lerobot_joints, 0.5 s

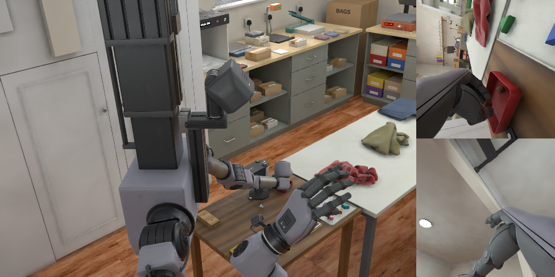R joints 14 71 139 -41 -36 125, 429 -272 720, 91 40 9, 0 -23 97, 96, tips 15 -12 123, 26 105 124, 5 106 125, -16 106 122, -40 102 103. L joints 21 40 32 -19 -45 34, 354 817 40, -47 44 -77, -67 -74 0, 14, tips 15 -31 124, 22 -60 125, 5 -60 126, -12 -43 56, -28 -40 51. Torso joints 470. Base. Camera 284 -1008 1232, -13 88 -46, 99 11 -7
{"right_j1.pos": 14.0, "right_j2.pos": 71.2, "right_j3.pos": 138.6, "right_j4.pos": -41.0, "right_j5.pos": -35.6, "right_j6.pos": 125.1, "right_grip.pos": 100, "right_thumb_x.pos": 15.0, "right_thumb_y.pos": -12.1, "right_thumb_z.pos": 123.1, "right_index_x.pos": 25.9, "right_index_y.pos": 105.5, "right_index_z.pos": 124.4, "right_middle_x.pos": 5.0, "right_middle_y.pos": 106.4, "right_middle_z.pos": 125.3, "right_ring_x.pos": -16.1, "right_ring_y.pos": 106.2, "right_ring_z.pos": 121.7, "right_little_x.pos": -39.7, "right_little_y.pos": 102.0, "right_little_z.pos": 103.2, "left_j1.pos": 20.9, "left_j2.pos": 40.2, "left_j3.pos": 32.1, "left_j4.pos": -19.0, "left_j5.pos": -45.1, "left_j6.pos": 34.1, "left_grip.pos": 14, "left_thumb_x.pos": 14.7, "left_thumb_y.pos": -31.2, "left_thumb_z.pos": 124.1, "left_index_x.pos": 21.6, "left_index_y.pos": -60.4, "left_index_z.pos": 125.4, "left_middle_x.pos": 5.0, "left_middle_y.pos": -59.8, "left_middle_z.pos": 125.7, "left_ring_x.pos": -11.8, "left_ring_y.pos": -42.8, "left_ring_z.pos": 55.9, "left_little_x.pos": -27.8, "left_little_y.pos": -40.4, "left_little_z.pos": 50.6, "t1.pos": 470.1, "forward.pos": 0.0, "left.pos": 0.0, "turn_left.pos": 0.0}

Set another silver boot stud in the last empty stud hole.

{"right_j1.pos": 14.0, "right_j2.pos": 71.2, "right_j3.pos": 138.6, "right_j4.pos": -40.9, "right_j5.pos": -35.6, "right_j6.pos": 125.1, "right_grip.pos": 100, "right_thumb_x.pos": 15.0, "right_thumb_y.pos": -12.0, "right_thumb_z.pos": 123.1, "right_index_x.pos": 25.9, "right_index_y.pos": 105.4, "right_index_z.pos": 124.4, "right_middle_x.pos": 5.0, "right_middle_y.pos": 106.3, "right_middle_z.pos": 125.3, "right_ring_x.pos": -16.1, "right_ring_y.pos": 106.2, "right_ring_z.pos": 121.8, "right_little_x.pos": -39.7, "right_little_y.pos": 102.0, "right_little_z.pos": 103.2, "left_j1.pos": 15.2, "left_j2.pos": 42.8, "left_j3.pos": 50.1, "left_j4.pos": -11.8, "left_j5.pos": -58.1, "left_j6.pos": 29.7, "left_grip.pos": 23, "left_thumb_x.pos": 14.6, "left_thumb_y.pos": -28.9, "left_thumb_z.pos": 124.1, "left_index_x.pos": 21.6, "left_index_y.pos": -64.4, "left_index_z.pos": 125.3, "left_middle_x.pos": 5.0, "left_middle_y.pos": -66.0, "left_middle_z.pos": 125.7, "left_ring_x.pos": -11.8, "left_ring_y.pos": -41.8, "left_ring_z.pos": 60.9, "left_little_x.pos": -26.8, "left_little_y.pos": -37.5, "left_little_z.pos": 55.7, "t1.pos": 470.1, "forward.pos": -0.1, "left.pos": 0.1, "turn_left.pos": 0.0}
